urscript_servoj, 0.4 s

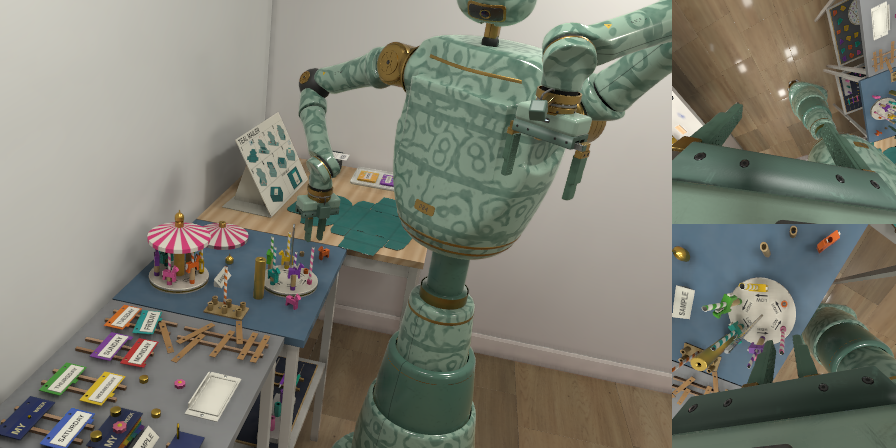R joints 13 72 -70 126 57 -77 9, 182 -333 156, -1 -6 -100, -97 22 0, 25. L joints 5 140 2 123 161 -83 47, 300 350 592, 0 0 -100, 0 -100 0, 110. Torso joints 556. Base. Camera 1250 880 948, -62 -66 -42, -76 65 11
servoj([0.2259, 1.2600, -1.2150, 2.1955, 0.9894, -1.3381, 0.1522]) # right
rq_move(196) # right
servoj([0.0910, 2.4407, 0.0302, 2.1515, 2.8106, -1.4535, 0.8272]) # left
rq_move(0) # left
set_torso([0.556])
set_base([0.000, 0.000, 0.0000])

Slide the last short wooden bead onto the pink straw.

servoj([0.1468, 1.2716, -1.2931, 2.1540, 0.8098, -1.4227, 0.1112]) # right
set_base([0.000, 0.000, 0.0001])
